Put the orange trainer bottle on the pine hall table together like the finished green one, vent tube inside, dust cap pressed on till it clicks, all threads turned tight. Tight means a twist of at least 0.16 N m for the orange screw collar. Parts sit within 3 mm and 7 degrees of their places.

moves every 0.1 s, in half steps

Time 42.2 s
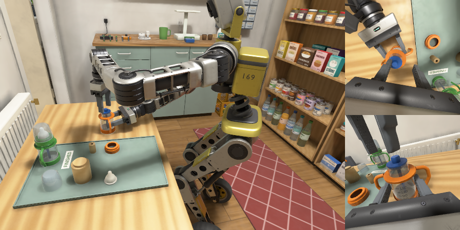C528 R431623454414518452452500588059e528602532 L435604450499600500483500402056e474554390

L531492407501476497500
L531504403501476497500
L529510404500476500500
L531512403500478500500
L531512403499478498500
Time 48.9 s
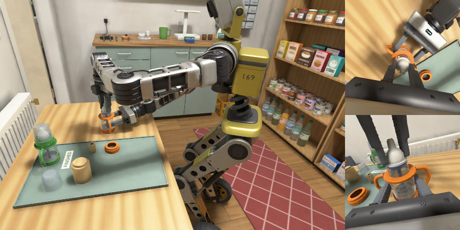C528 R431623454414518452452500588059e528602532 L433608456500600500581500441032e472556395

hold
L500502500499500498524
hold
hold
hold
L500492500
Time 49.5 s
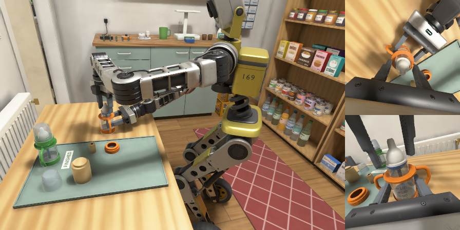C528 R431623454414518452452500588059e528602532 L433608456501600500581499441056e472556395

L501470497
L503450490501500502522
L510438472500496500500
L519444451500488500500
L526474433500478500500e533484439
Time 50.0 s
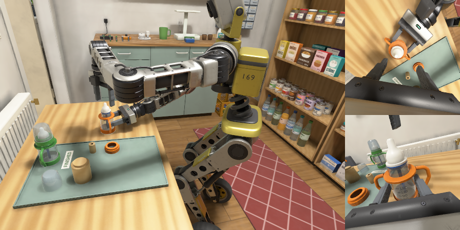C528 R431623454414518452452500588059e528602532 L436595448499600500584501446078e474551390

L531506422500470500500e542492433
L534532419499470498500
L534546419499472498500
L532556424500470500500
L527566435500472500500
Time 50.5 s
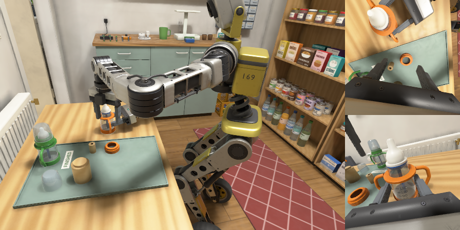C528 R431623454414518452452500588059e528602532 L444604428500600500595500469078e488551371

L520574449
L513572464499496498500
L508558482
L503540492
L499520498
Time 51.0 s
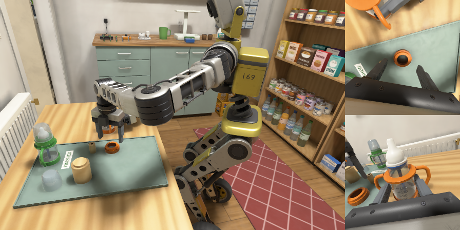C528 R431623454414518452452500588059e528602532 L447622420500600500597499476078e494554366

hold
hold
L501520502
L501538502
L501544502
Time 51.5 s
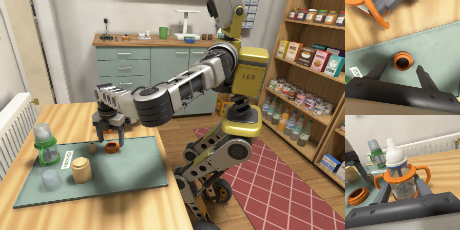C528 R431623454414518452452500588059e528602532 L447627420501600500597499476078e494555367

L501538502
L501528502
L500516500
L500506500
L500502500
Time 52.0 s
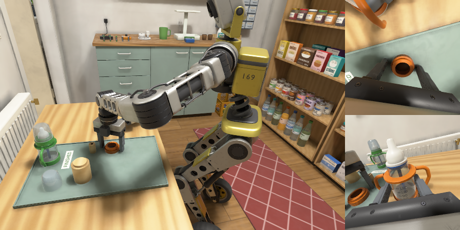C528 R431623454414518452452500588059e528602532 L447633420500600500597499476078e493558368

L500500500501500502462
hold
L500500500500500500500
hold
L500496500
L500474500
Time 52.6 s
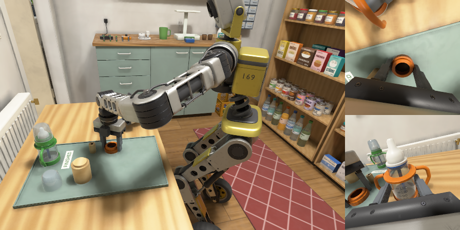C528 R431623454414518452452500588059e528602532 L447633420500600500597500476057e493557368

L498448501
L498422505
L496406512
L489402526500496500500e481476512
L483408542499490498500
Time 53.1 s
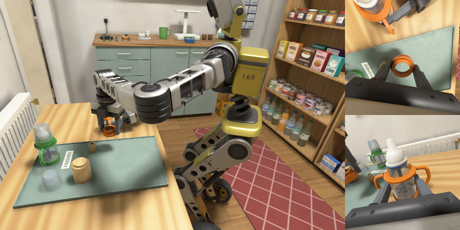C528 R431623454414518452452500588059e528602532 L446611423499600500597501477057e492552368

L477422559499480498500
L471436572500472500500
L467450583500468500500
L465462588500468500500
L463478584500470500500
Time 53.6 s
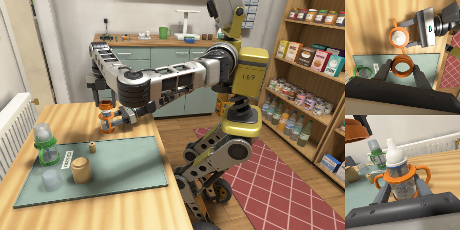C528 R431623454414518452452500588059e528602532 L439596441501600500600499499057e478550384

L468494576501474502500
L480528551501484502500
L488556529
L496560510
L499544503
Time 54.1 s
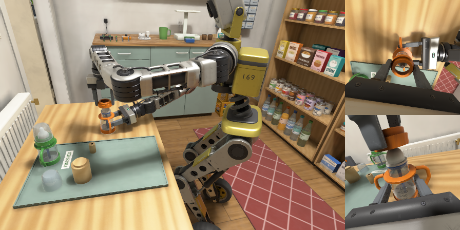C528 R431623454414518452452500588059e528602532 L433603456500600500599500515057e472554395

L499524498
hold
hold
hold
L501502502
L501506502
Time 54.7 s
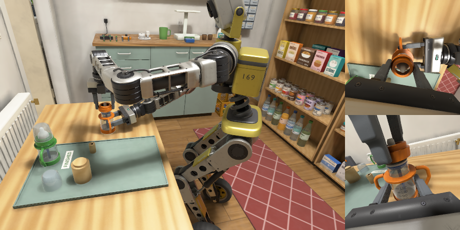C528 R431623454414518452452500588059e528602532 L433606456500600500599500515057e472555395

L501510502
L500512500
L500512500
L500512500
L500510500
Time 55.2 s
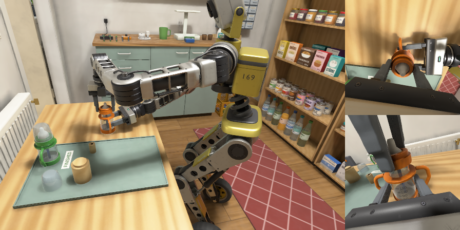C528 R431623454414518452452500588059e528602532 L433609456500600500599500515057e472556395

L500510500
L502508499
R502500499 L500504500
hold
hold
L500504500500544500500
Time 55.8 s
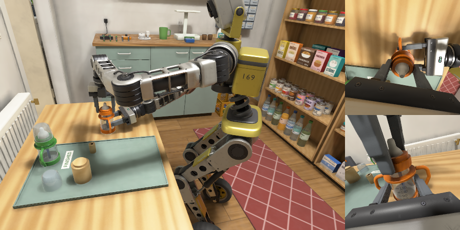C528 R431623454414517453452500588059e528602532 L433610456500600500599500515057e472557395

L500504500500590500500e498492501
L500504500500606500500
L500504500500608500500
L500504500501608502500
L500504500501608502500
